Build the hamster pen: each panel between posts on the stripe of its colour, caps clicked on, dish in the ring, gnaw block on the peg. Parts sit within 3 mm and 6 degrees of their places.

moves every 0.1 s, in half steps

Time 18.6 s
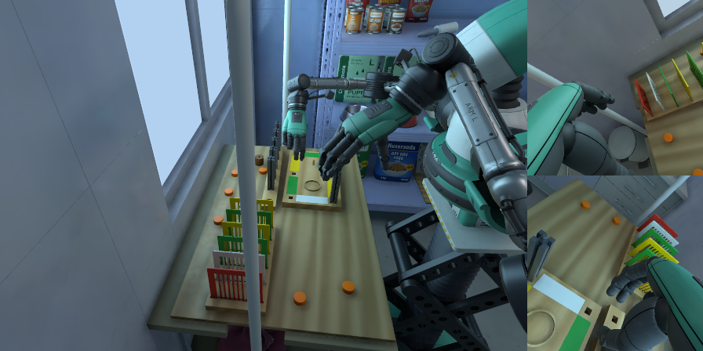C536 R528642476501600499487499401038t515520624i524574626m506573625r490540566l479539559e601607532 L542586371499600500600501508096t515512623i521394624m504394625r487393622l472396602e579576298

R394532521503494501500
R411532512503494501500
R430528507
R453526505501498504500
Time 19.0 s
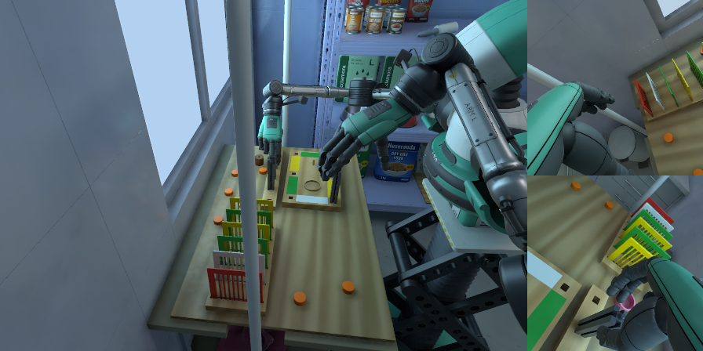C536 R507649480501600499491499400038t515520624i524574626m506573625r490540566l479539559e586610522 L542586371499600500600501508096t515512623i521394624m504394625r487393622l472396602e579576298

R473528502501498504500
R489520500
hold
hold
R500500500
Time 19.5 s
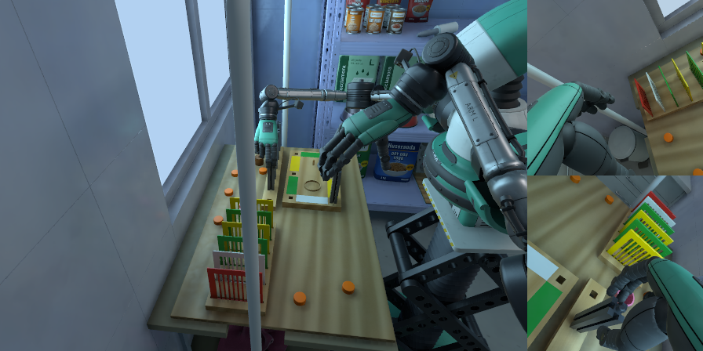C536 R505652480500600500492500400038t515520624i524574626m506573625r490540566l479539559e583611519 L542586371499600500600501508096t515512623i521394624m504394625r487393622l472396602e580576298

Rt500502500i500496499m500499500
Rt500505500i500493499m500495500
Ri500494500
Rt500505500i500496500m500495500
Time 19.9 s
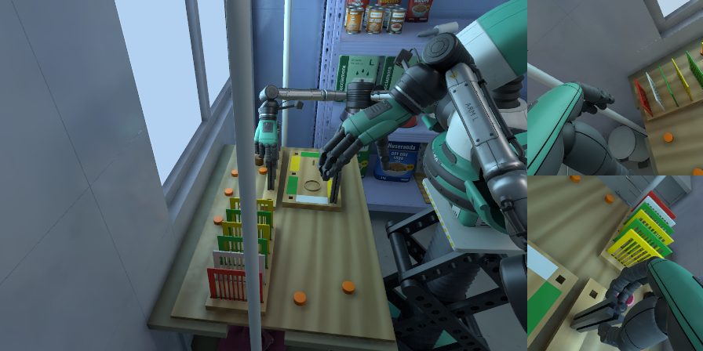C536 R505652480500600500492500400030t515524624i524568625m506569625r490540566l479539559e583611519 L542586371499600500600501508096t515512623i521394624m504394625r487393622l472396602e580576298

Rt500504500i500496500m500495500
Rt500504500i500495500m500495500
Rt500504500i500495500m500495500
Rt499500500i499500500m500495500
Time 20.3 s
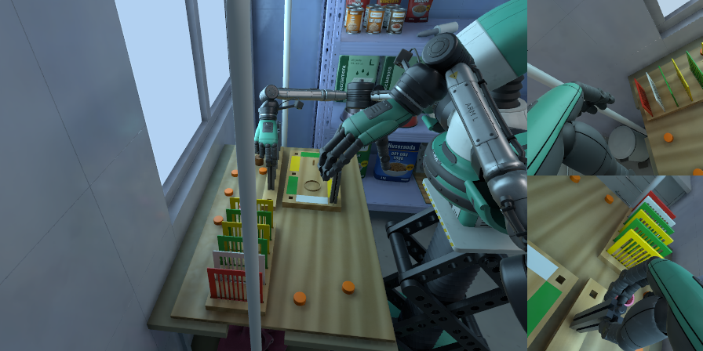C536 R505652480500600500492500400021t515527625i524563626m506564626r490540566l479539559e583611519 L542586371499600500600501508096t515512623i521394624m504394625r487393622l472396602e580576298

Rt500505499i499498499m500498499
Rt501512497i499495499m500497498r500500498l500500498
Rt501519495i499492498m500494497r500500497
R500490500r500500497l501500497
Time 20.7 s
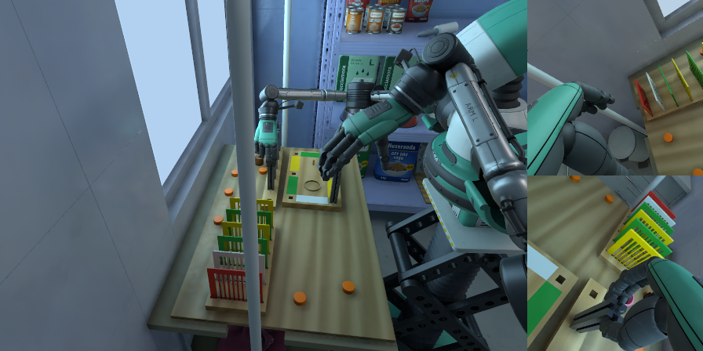C536 R505652480500600500492500400019t515529624i523564626m506563625r490540564l479539558e583611519 L542586371499600500600501508096t515512623i521394624m504394625r487393622l472396602e580576298

R500478500t501517495i499490497m499491497r500500497
R501470497r500500497l501501498
R506468493r500500497l500500498
R526472477502504499500r500500497l500500498
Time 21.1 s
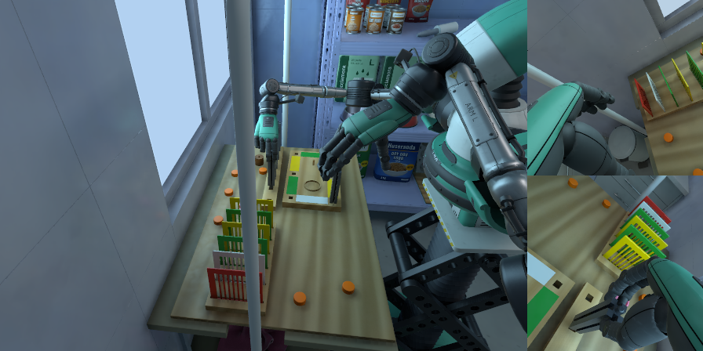C536 R506646479500600500491500400019t515529624i524563626m506563625r490540560l479540555e583609519 L542586371499600500600501508096t515512623i521394624m504394625r487393622l472396602e580576298

R549476460501510497500e530494529
R563484446501512497500r500501497l500501498e538496533
R570488442500512500500e539498530
R555500454500508500500e529502521
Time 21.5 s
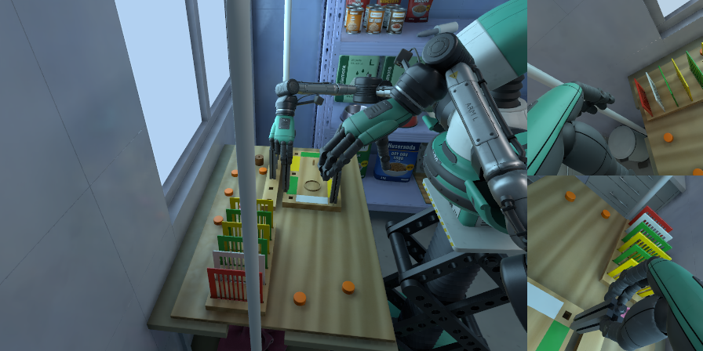C536 R519643467500600501483501401019t515529624i524563626m506563625r490541557l479540552e591609526 L542586371499600500600501508096t515512623i521394624m504394625r487393622l472396602e580576298

R531508473499504498500r500501499l500501498
R512510487
R503504497
Rr499501499
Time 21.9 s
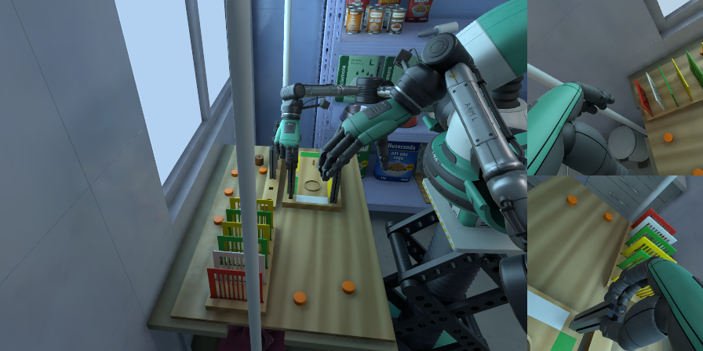C536 R521645464501600501482501402019t515529624i524563626m506563625r490541557l478541551e593609527 L542586371500600500600500508096t515512623i521394624m504394625r487393622l472396602e580576298

hold
hold
hold
R500502500
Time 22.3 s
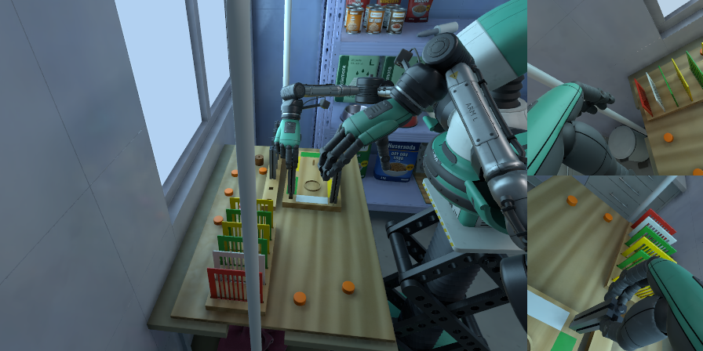C536 R521645464501600501482501402019t515529624i524563626m506563625r490542556l478541551e593609527 L542586371499600500600501508096t515512623i521394624m504394625r487393622l472396602e580576298

R499506498499496503500
R501508497499492503500
R502510499
R501510502
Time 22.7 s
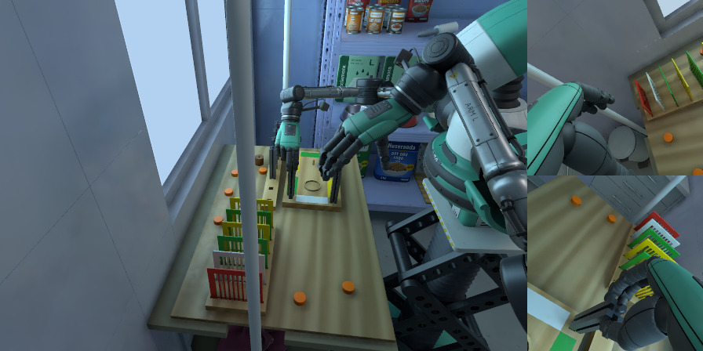C536 R522647464500600500486500401019t515529624i524563626m506563625r490542556l478541551e593610527 L542586371499600500600501508096t515512623i521394624m504394625r487393622l472396602e580576298

R501510502
R500510500
R500514500
R500516500
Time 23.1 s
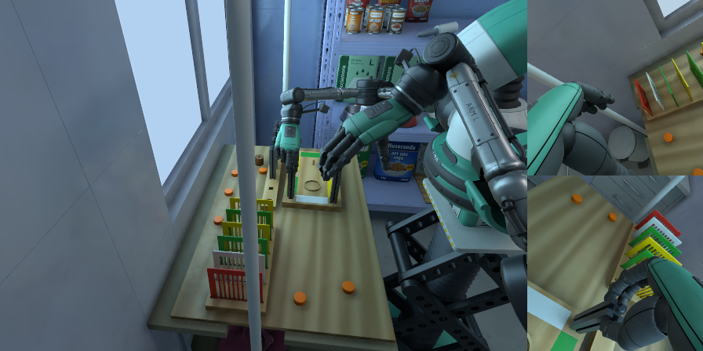C536 R521648464500600500486500401019t515529624i524563625m506563625r490542556l478541551e593611527 L542586371499600500600501508096t515512623i521394624m504394625r487393622l472396602e580576298

R500516500
R500518500
R501520502
R501520502
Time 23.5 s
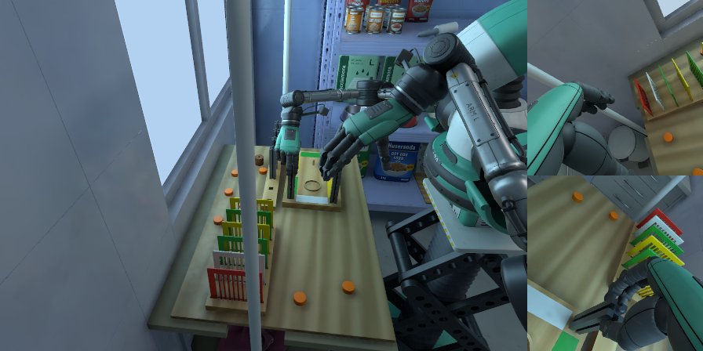C536 R521651464500600500486500401018t515529624i524563625m506563625r490542556l478541551e593612526 L542586371499600500600501508096t515512623i521394624m504394625r487393622l472396602e580576298

R501520502
R501520502
R500500500500500500500
hold
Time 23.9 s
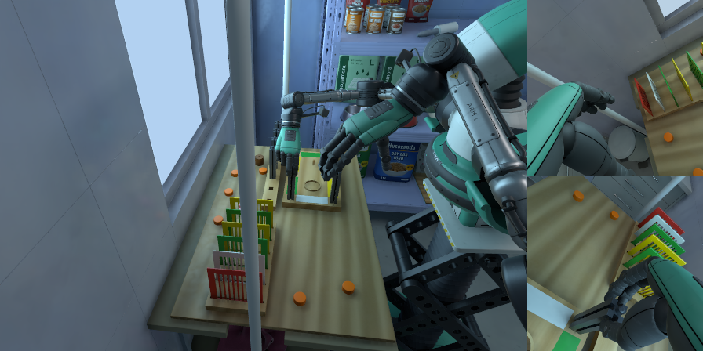C536 R522651464500600500486500401019t515529624i524563625m506562625r490542556l478541551e594612526 L542586371499600500600501508096t515512623i521394624m504394625r487393622l472396602e580576298

hold
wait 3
Rt502517495m500493497r500501500
R501498502t501508498i499495499m500497499
Rt500499500i500501500m499500500r500499500
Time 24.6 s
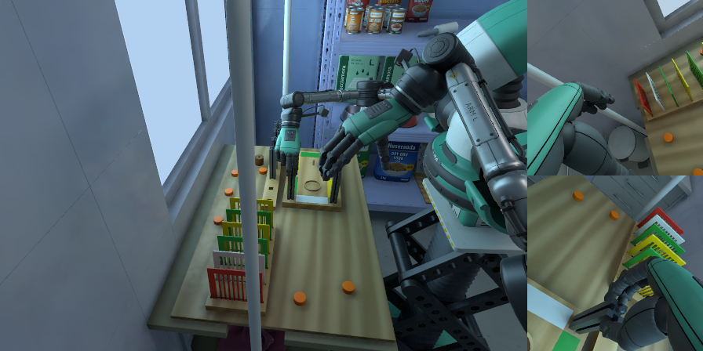C536 R521651464500600500486500401019t515529624i524563625m506562625r490542556l478541551e594612527 L542586371499600500600501508096t515512623i521394624m504394625r487393622l472396602e580576298

R500498500m500501500r500499500
R500498500t500499500i500502500m500502500
Rt500499500i500502500m500502500
Rt500497500i500503500m500503500
Rt500492500i500508500m500508500r500499502l501498502
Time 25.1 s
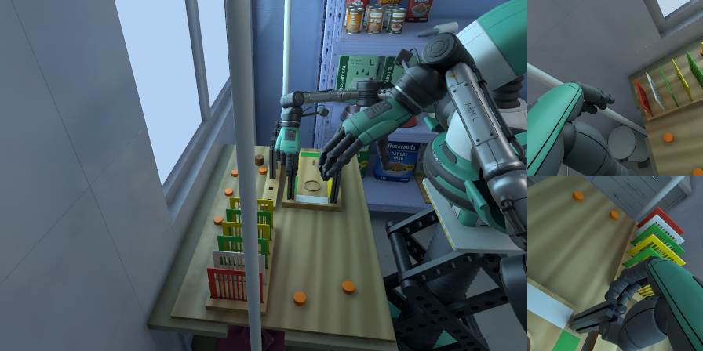C536 R521651464500600500486500401024t515526625i524565626m505565625r490542556l478541551e594612527 L542586371499600500600501508096t515512623i521394624m504394625r487393622l472396602e580576298

Rt500494500r500499506l501498505
Rm501505500r500499505l500499504
Rl500499503
R500490500r500500502l500500502
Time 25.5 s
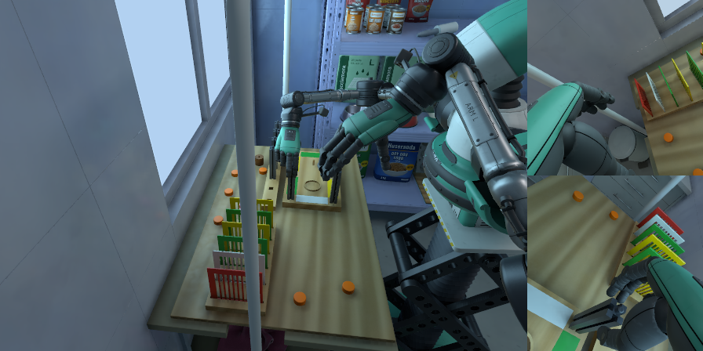C536 R521651464500600500486500401038t515520625i524573626m506573625r490540561l478539555e594612527 L542586371499600500600501508096t515512623i521394624m504394625r487393622l472396602e580576298

R500476500r500500502
R498464505r500500502l501500502
R495454515r500500502
R481454539r500500502l500500502
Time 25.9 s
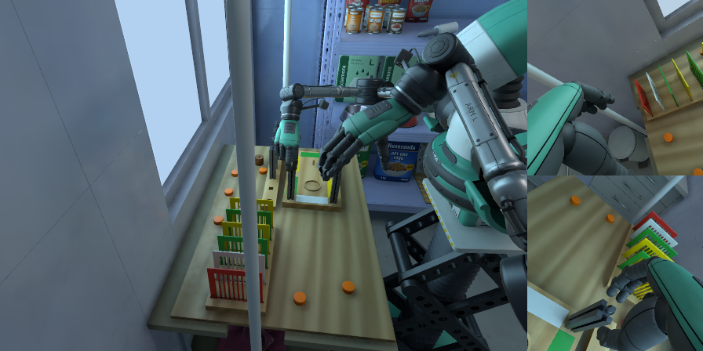C536 R521644466500600500486500401038t515520625i524573626m506573625r490540564l479539558e593610527 L542586371499600500600501508096t515512623i521394624m504394625r487393622l472396602e580576298

R465460571r500500502l500500502
R455470592499498498500
R452480599
R455490592
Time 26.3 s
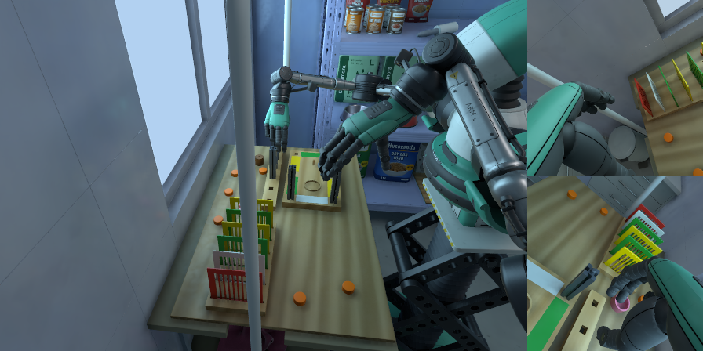C536 R512637484500600499486499401038t515520625i524573626m506573625r490540566l478539559e590607526 L542586371499600500600501508096t515512623i521394624m504394625r487393622l472396602e580576298

R461498579502498499500
R474512555
R486526526
R497542508e503506501
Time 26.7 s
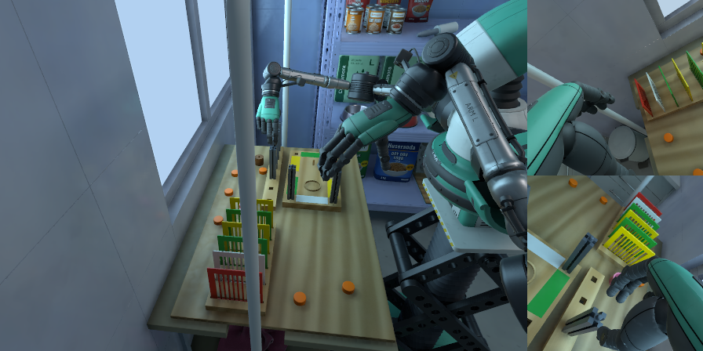C536 R507639497501600499487500401038t515520625i524573626m506573625r490540566l479539560e586606523 L542586371499600500600501508096t515512623i521394624m504394625r487393622l472396602e580576298

R501556502
R500556500
R500546500
R500528500
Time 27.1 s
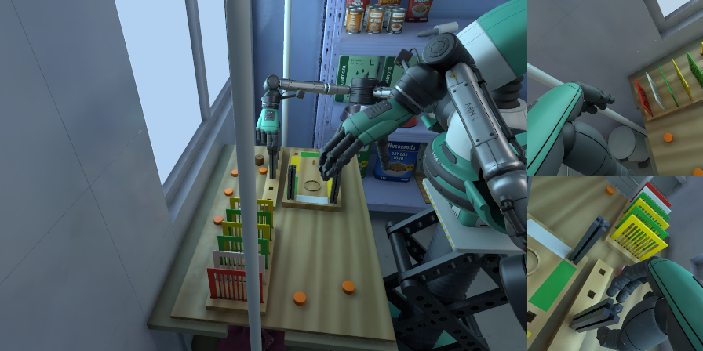C536 R507649497501600500487500401038t515520625i524573626m506573625r490540566l479539560e587609523 L542586371499600500600501508096t515512623i521394624m504394625r487393622l472396602e579576298

hold
hold
R502500499
hold
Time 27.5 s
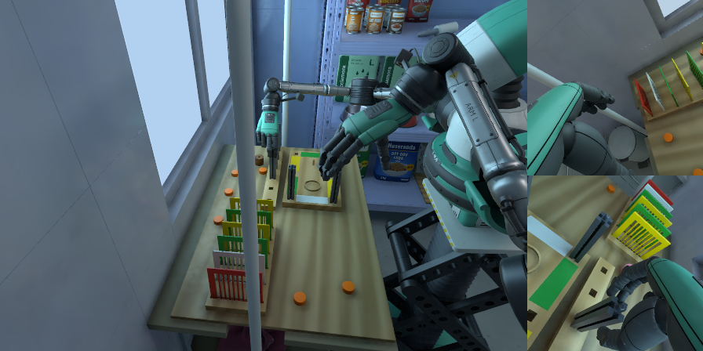C536 R507652497501600500487500401038t515520625i524573626m506573625r490540566l479539560e587610523 L542586371499600500600501508096t515512623i521394624m504394625r487393622l472396602e579576298

Rt500504500i500496500m500496500
Rt500506500i500494500m500495500
Rt500506500i500494500m500495500
Rt500505500i500494500m500495500
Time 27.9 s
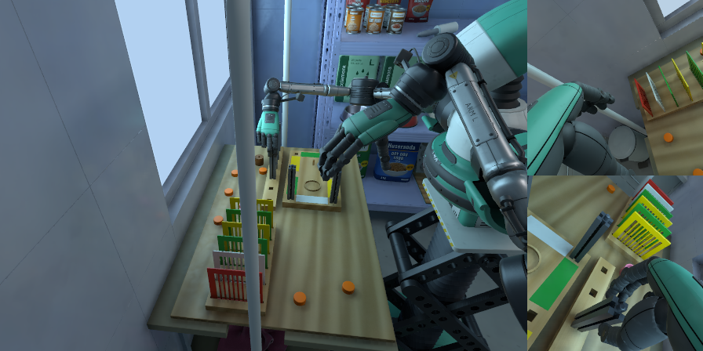C536 R507652497501600500487500401028t515525625i524568626m506568625r490540566l479539560e587610523 L542586371499600500600501508096t515512623i521394624m504394625r487393622l472396602e579576298

Rt500505500i500494500m500495500
Rt500505500i500494500m500495500
Rt500501500i500499500m500495500
Rt501505499i499497499m500498499
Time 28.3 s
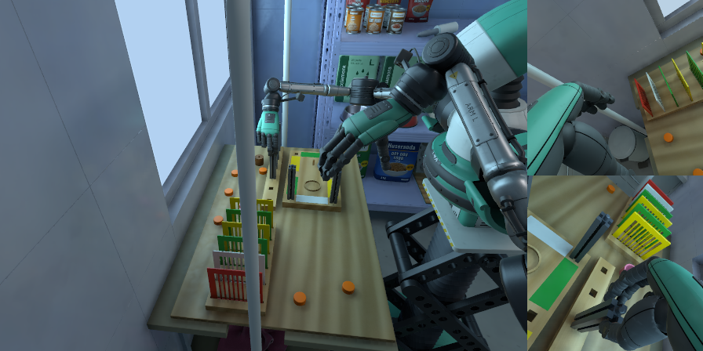C536 R507652497501600500487500401021t515527625i524563626m506564626r490540566l479539560e587610523 L542586371499600500600501508096t515512623i521394624m504394625r487393622l472396602e579576298

Rt501512497i499494498m500496498r500500498l500501498
Rt502519494i499491497m499494497r500500497l501500497
R500496500i499491497m499493497r500500497l501501497
R500484500t501519494i499490497m499492497r500500497l501501497
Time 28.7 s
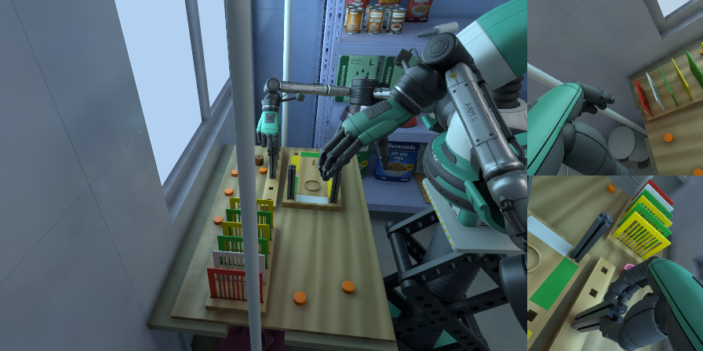C536 R507652497501600500487500401019t515529624i524563626m506563625r490540563l479539557e587610523 L542586371499600500600501508096t515512623i521394624m504394625r487393622l472396602e579576298

R502470499t501518495i498489497r500500497
R510464498r500500497l500500498
R527464498r500500497l500500498
R562470500500502500500
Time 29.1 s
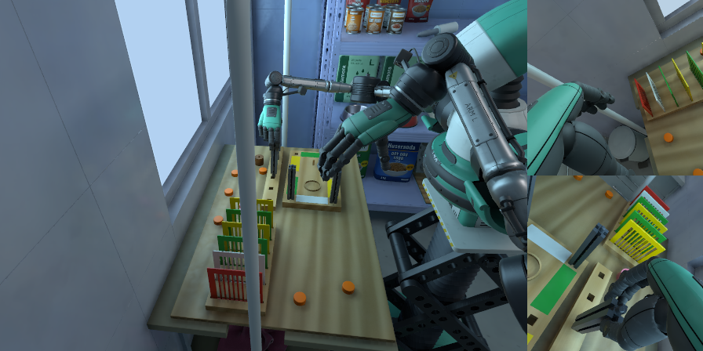C536 R508646497500600500487500401019t515529625i523563626m506563625r490540560l479540554e589608525 L542586371500600500600501508096t515512623i521394624m504394625r487393622l472396602e579576298

R594476501m500492497r500501497l500501498e588486557
R614484502499502498500e605476559
R622490501e613466551
R623496498499502498500r500501499l500501499e619452543
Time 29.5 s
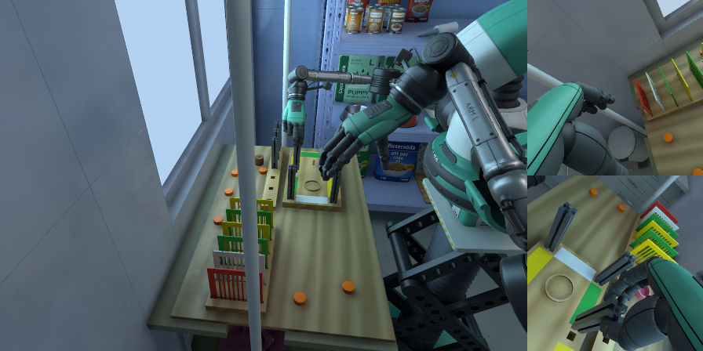C536 R532641496500600501486501401019t514529625i523563626m506563625r490541557l478541552e611603537 L542586371500600500600500508096t515512623i521394624m504394625r487393622l472396602e580576298

R621498499
R619502498
R606504498497502499500r499501499
R577514499
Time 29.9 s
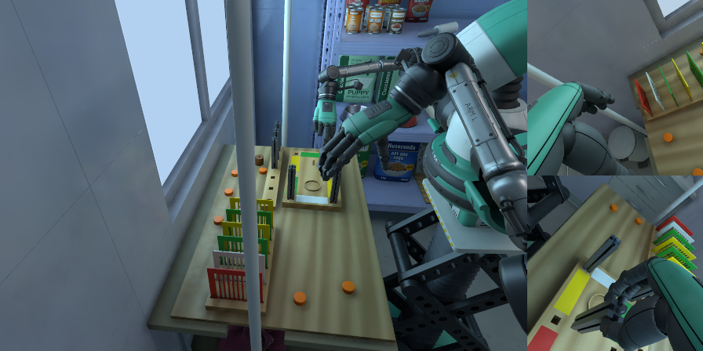C536 R557642495501600501484501401019t514529625i523563626m506563625r490542556l478542551e636588541 L542586371500600500600500508096t515512623i521394624m504394625r487393622l472396602e579576298

R542518499
R517512500
R503504501499500498500
R500500500
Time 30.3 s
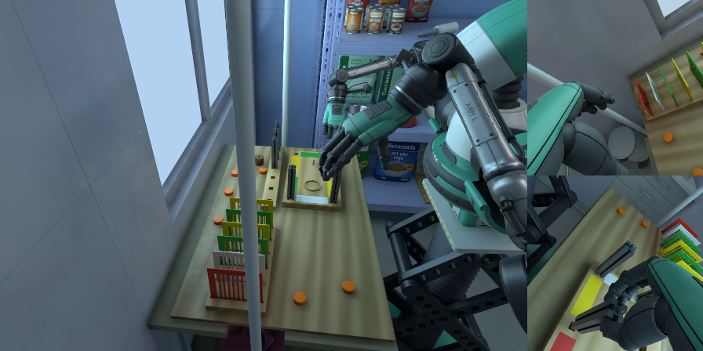C536 R563644495501600500484500401019t514529625i523563626m506563625r490543556l478542551e641584540 L542586371500600500600501508096t515512623i521394624m504394625r487393622l472396602e579576298

hold
hold
hold
R500502500
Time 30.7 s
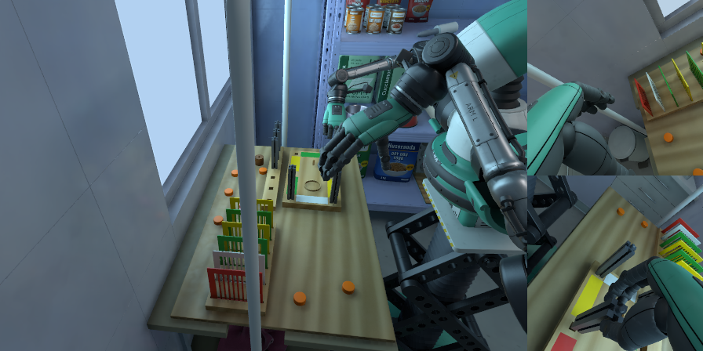C536 R563644495501600500484500401019t514529625i523563626m506563625r490543556l478542551e641584540 L542586371499600500600501508096t515512623i521394624m504394625r487393622l472396602e579576298

R500506500501500497500
R502510499
R502512499
R502512499
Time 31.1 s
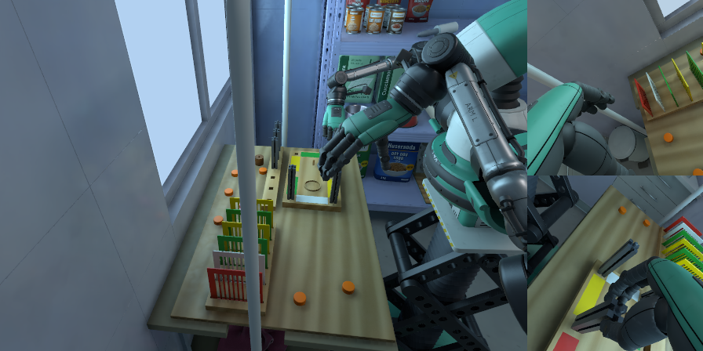C536 R563646495503600501484501401019t514529625i523563626m506563625r490543556l478542551e640585540 L542586371499600500600501508096t515512623i521394624m504394625r487393622l472396602e579576298

R500510500
R500510500
R500512500
R500514500
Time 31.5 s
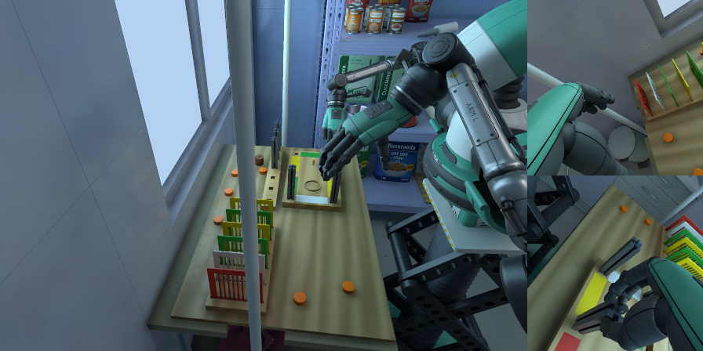C536 R563648495502600501484501401019t514529625i523563626m506563625r490543556l478542551e640585540 L542586371499600500600501508096t515512623i521394624m504394625r487393622l472396602e579576298

R500514500
R501516502
R501518502
R500518500
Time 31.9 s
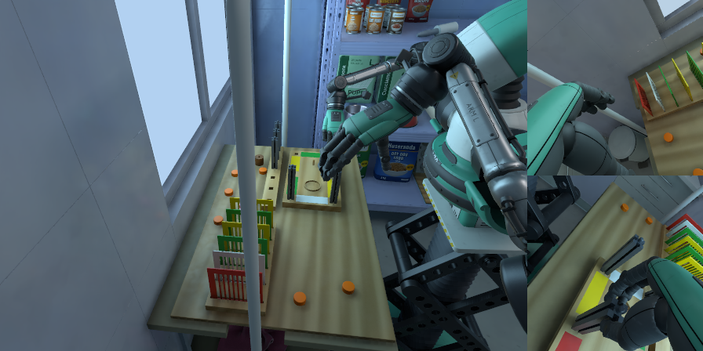C536 R563650494502600501484501401018t514529625i523562626m506563625r490543556l478542551e640585540 L542586371499600500600501508096t515512623i521394624m504394625r487393622l472396602e579576298

R500518500
R501518502
R500500500
R501498502
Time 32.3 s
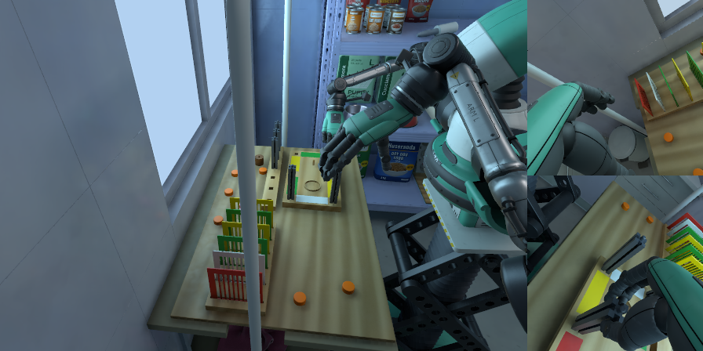C536 R563651494502600501484501401018t514529625i523562626m506562625r490543556l478542551e639586540 L542586371499600500600501508096t515512623i521394624m504394625r487393622l472396602e579576298

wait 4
R500498500t502514496i499492498m500495498
R500496500t501505499i500497499m500498499
Rt500499500i500501500m500501500
Rt500499500i500501500m500501500
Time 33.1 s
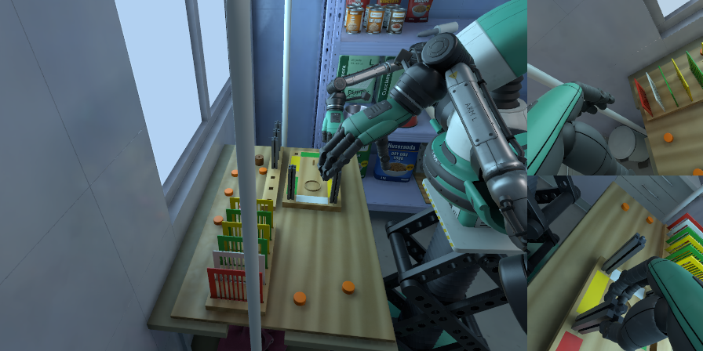C536 R563651495503600501484501401022t514527625i524564626m506564625r490543556l478542551e639586540 L542586371499600500600501508096t515512623i521394624m504394625r487393622l472396602e579576298

Rt500498500i500502500m500502500
Rt500498500i500502500m500502500
Rt500495500i500506500m500505500r500499501l500499501
Rt501493500i500509500m500508500r501497503l500500503
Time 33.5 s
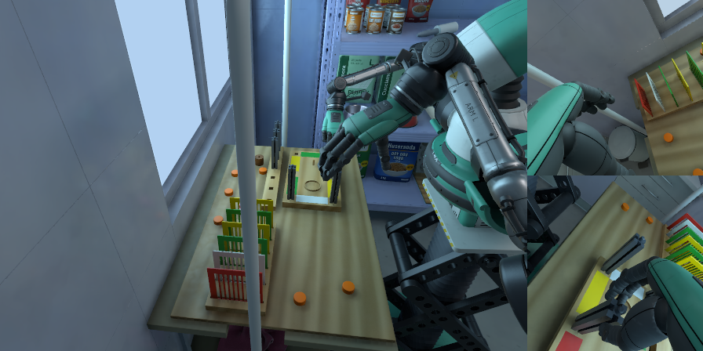C536 R563651495503600501484501401030t514523625i524568626m506568625r490542557l478542552e639586540 L542586371499600500600501508096t515512623i521394624m504394625r487393622l472396602e579576298

Rt501495500r500498506l500499504
Rl501498506
Ri500501499r500500503
R500492500r500500502l500500502
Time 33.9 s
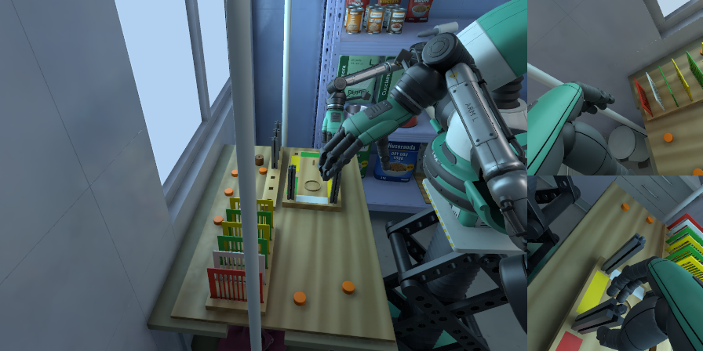C536 R563651495503600501484501401039t515520625i524574625m506573625r490540562l478540558e639586540 L542586371499600500600501508096t515512623i521394624m504394625r487393622l472396602e579576298

R501478502r500500502l500500502
R494468502500504500500r500500502
R485468501500510500500r500500502
R467472504500524500500r500500502l501499501
